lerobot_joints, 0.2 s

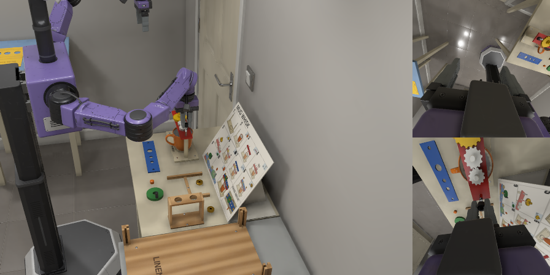R joints 87 45 96 93 -54 -116 3, 542 -203 187, 0 0 -100, 99 -12 0, 17. L joints 151 44 45 83 -8 -124 69, 499 310 433, 0 0 -100, 0 -100 0, 94. Torso joints 825. Base. Camera 35 -1701 1227, 30 76 -57, 93 -35 3
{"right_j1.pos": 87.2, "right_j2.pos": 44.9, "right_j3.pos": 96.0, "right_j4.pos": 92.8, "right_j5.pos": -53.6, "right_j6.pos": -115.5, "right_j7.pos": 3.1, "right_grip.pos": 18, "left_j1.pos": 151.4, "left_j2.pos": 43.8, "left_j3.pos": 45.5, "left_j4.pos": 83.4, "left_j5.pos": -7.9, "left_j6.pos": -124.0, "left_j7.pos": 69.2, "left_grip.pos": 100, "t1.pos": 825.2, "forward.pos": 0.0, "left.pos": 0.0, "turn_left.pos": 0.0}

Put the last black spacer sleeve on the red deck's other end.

{"right_j1.pos": 86.5, "right_j2.pos": 44.8, "right_j3.pos": 95.7, "right_j4.pos": 93.0, "right_j5.pos": -54.6, "right_j6.pos": -114.4, "right_j7.pos": 2.7, "right_grip.pos": 7, "left_j1.pos": 151.4, "left_j2.pos": 43.9, "left_j3.pos": 45.5, "left_j4.pos": 83.5, "left_j5.pos": -8.0, "left_j6.pos": -124.0, "left_j7.pos": 69.2, "left_grip.pos": 100, "t1.pos": 825.3, "forward.pos": -0.1, "left.pos": 0.0, "turn_left.pos": 0.0}
